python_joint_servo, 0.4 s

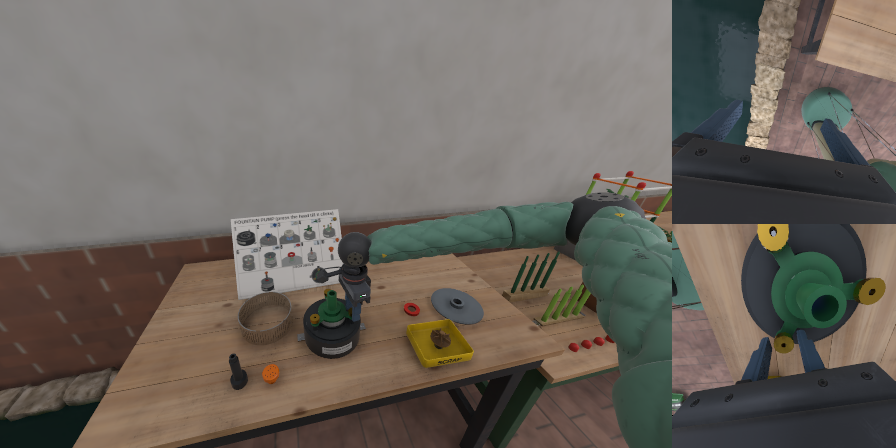R joints 97 49 -108 123 -93 77 -25, 631 -174 116, 0 0 -100, 99 14 0, 36. L joints 114 106 -88 134 103 -112 30, 387 578 343, 0 0 -100, 0 -100 0, 110. Torso joints 633. Base. Camera 148 -17 643, 88 -19 -44, -21 -98 0
right.servo_j([1.702, 0.862, -1.883, 2.146, -1.622, 1.344, -0.435])
right.gripper.move(0.036)
left.servo_j([1.992, 1.854, -1.542, 2.333, 1.791, -1.960, 0.521])
left.gripper.move(0.110)
torso.move(0.633)
base.move(0.000, 0.000, 0.000)

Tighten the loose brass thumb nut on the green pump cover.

right.servo_j([1.721, 0.859, -1.897, 2.143, -1.604, 1.342, -1.334])
left.servo_j([1.996, 1.850, -1.535, 2.330, 1.799, -1.969, 0.523])
torso.move(0.628)
